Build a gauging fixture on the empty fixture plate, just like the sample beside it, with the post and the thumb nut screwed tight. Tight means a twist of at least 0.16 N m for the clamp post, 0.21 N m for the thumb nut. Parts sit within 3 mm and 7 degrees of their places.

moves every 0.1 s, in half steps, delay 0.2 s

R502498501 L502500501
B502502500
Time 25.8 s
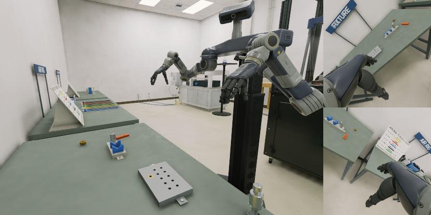C511 R494518559500600500407500464096t515488623i521606624m504606625r487607622l472604602e553505628 L569526405500600500593500536096t515512623i521394624m504394625r487393622l472396602e646531412

B508507502
B515514504
B523521505
B530528507
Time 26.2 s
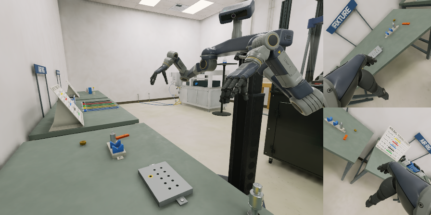C511 R493517558500600500407500464096t515488623i521606624m504606625r487607622l472604602e551505626 L569525404500600500593500536096t515512623i521394624m504394625r487393622l472396602e646531410

B535533509
B540537510
B544541510
R502500501 L502498501 B546544511
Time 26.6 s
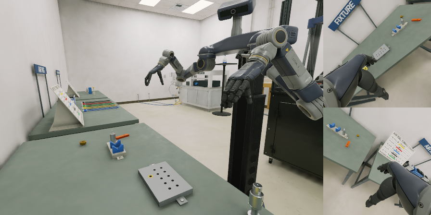C511 R485518539500600500408500462096t515488623i521606624m504606625r487607622l472604602e542505609 L563526387500600500592500538096t515512623i521394624m504394625r487393622l472396602e641531395

B547545511
B548545511
B548545511
B545543511
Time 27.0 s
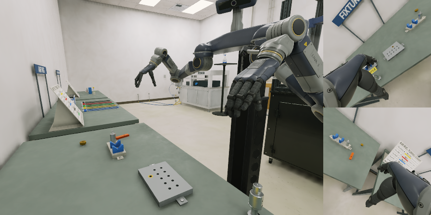C511 R471518505500600500409500458096t515488623i521606624m504606625r487607622l472604602e527505581 L555526356500600500591500542096t515512623i521394624m504394625r487393622l472396602e633530371

B542540510
B538535509
B533530508
B526524507
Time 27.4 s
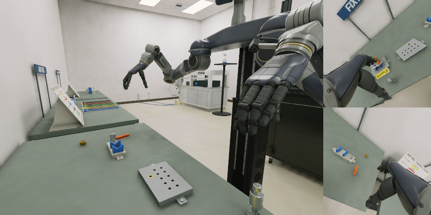C511 R460518475500600500410500456096t515488623i521606624m504606625r487607622l472604602e514505553 L549526329500600500590500544096t515512623i521394624m504394625r487393622l472396602e627530346

B519518505
B512511503
hold
hold
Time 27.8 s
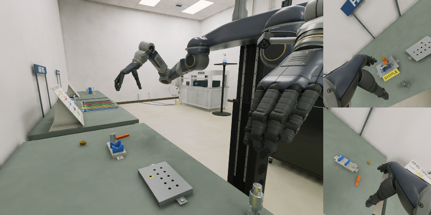C511 R454518459500600500411500454096t515488623i521606624m504606625r487607622l472604602e506505536 L546526315500600500589500546096t515512623i521394624m504394625r487393622l472396602e623530331

hold
hold
hold
hold
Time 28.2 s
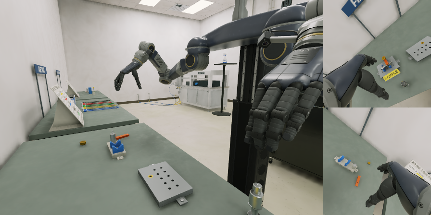C511 R455518460500600500411500454096t515488623i521606624m504606625r487607622l472604602e505505534 L546525315500600500589500546096t515512623i521394624m504394625r487393622l472396602e623530330

hold
hold
hold
hold
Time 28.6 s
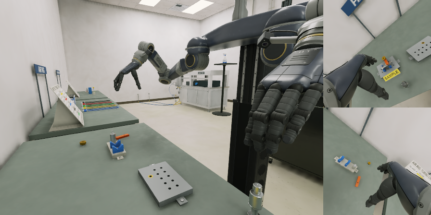C511 R454518459500600500411500454096t515488623i521606624m504606625r487607622l472604602e505505534 L546526315500600500589500546096t515512623i521394624m504394625r487393622l472396602e622530330

hold
Ri499500500m500493500r500499500
Ri497500500m500467494r500480501l501492504
Ri495500500m501445473r501448487l503463506
Rm502451457r502438457l507439486
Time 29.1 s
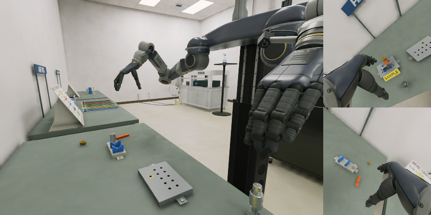C511 R454518459500600500411500454096t515488623i521606624m504604625r487606622l472604602e505505534 L546526315500600500589500546096t515512623i521394624m504394625r487393622l472396602e622530330

Ri497500500m502474462r502460448l506448460
Rm501493480r502488463l504475456
Rm500498493r501499488l500497472
Rm500500495r500500498l500500492
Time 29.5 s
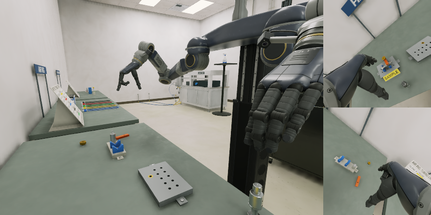C511 R454518459500600500411500454073t515488623i516604624m505547590r489543592l477550599e505505534 L546526315500600500589500546096t515512623i521394624m504394625r487393622l472396602e623530330

R501502496t500504501i500492501m500500496r500500497l500501496
R502514479t500512501i500484501
R499530457t500513501i500485501
R498548433t500513500i500487500
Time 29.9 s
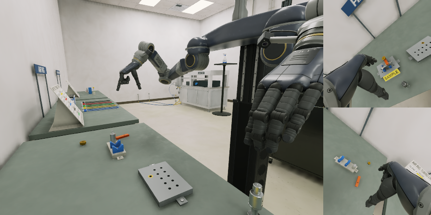C511 R454518459500600500411500454069t515489623i515602625m506544575r490540569l479538561e505505534 L546526315500600500589500546096t515512623i521394624m504394625r487393622l472396602e622530330

R497560418t500512500i500494500
R500564412t500506500i500495500e454520446
R500562412t500505500i500497500e457518445
R499562414t500502500i500497500e460522442
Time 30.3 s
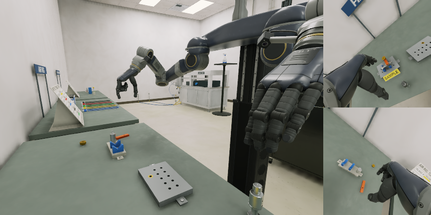C511 R453528445501600500411501454043t515506624i515584625m506544575r490540566l478539560e497509526 L546526315500600500589500546096t515512623i521394624m504394625r487393622l472396602e622530330

R498564416t500511499i501489499m500500498r500501498l501500499
R496566415499498502500t500502500i500497500m500500499r500501500l501500500
R496568415i500503500m500500501
R497570418m500500501r500500501l500500501
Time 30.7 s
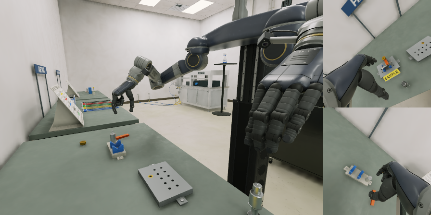C511 R453542425501600500411501454034t515512624i515578625m506544574r490540566l479539559e488513513 L546526315500600500589500546096t515512623i521394624m504394625r487393622l472396602e623530330

R499570425t500499500e486524435
R500572444e495522453
R500572468e507528471
R499558487e511526487
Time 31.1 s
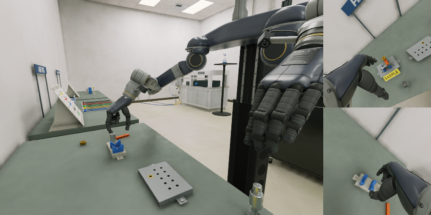C511 R452556409500600500412501453035t515512624i515581625m506544574r490540566l479539560e483519497 L546526315500600500589500546096t515512623i521394624m504394625r487393622l472396602e623530330

R499540497e511518498
R501522503e506510500
hold
hold
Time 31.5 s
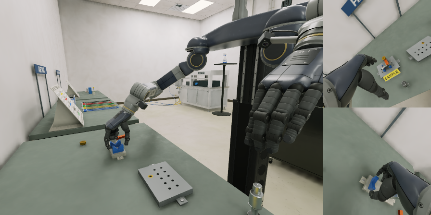C511 R452571402500600500412500453035t515512624i515581625m506544574r490540566l479539560e485524493 L546526315500600500589500546096t515512623i521394624m504394625r487393622l472396602e623530330

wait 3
R501498503
hold
R501498503
hold
R501498503
Rt500505500i500496500
Rt500506500i500495500
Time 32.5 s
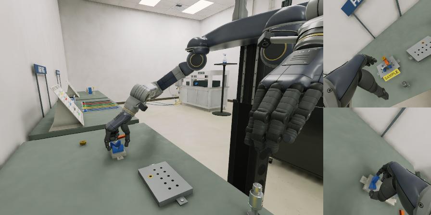C511 R451572402500600500412500453035t515512624i515581625m506544574r490540566l479539560e485525494 L546526315500600500589500546096t515512623i521394624m504394625r487393622l472396602e623530330

R499500502500502500500i500495500
Rt500504500i500495500
Rt500503500
Rt500499500i500499500
